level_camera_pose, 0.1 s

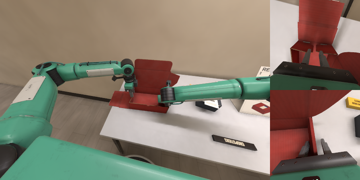R 228 515 397, 30 83 47, 95 -27 -14, 43. L -18 467 424, 11 99 -2, 18 -1 98, 30. Base. Camera 542, 0 71 70, 100 0 0
R557629349530583547595473486043 L496617356511599498518499598030 B500500500

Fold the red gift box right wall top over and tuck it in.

R557627351528582550596476486037 L495620356510599497517501598033
